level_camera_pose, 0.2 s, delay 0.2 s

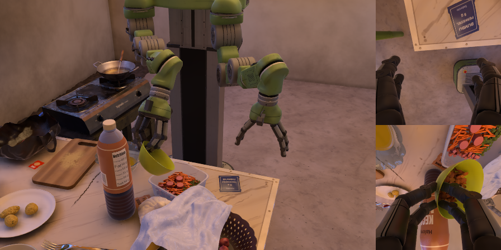R -135 587 905, -26 81 -52, 88 -2 -47, 0, tips 19 -7 146, 18 7 145, -18 7 146, -18 -7 146. L 223 635 983, -4 100 -1, -90 -3 43, 126, tips 18 74 147, 18 -74 147, -18 -74 147, -18 74 147. Camera 746, -1 49 87, 100 2 0
R466647476474581448588498453000t500500500i500500500m500500500r500500500 L556659496496600499410497543126t500500500i500500500m500500500r500500500

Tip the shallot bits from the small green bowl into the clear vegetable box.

R468647475461570440590514458000t500512494i500482490m500482491r500516492
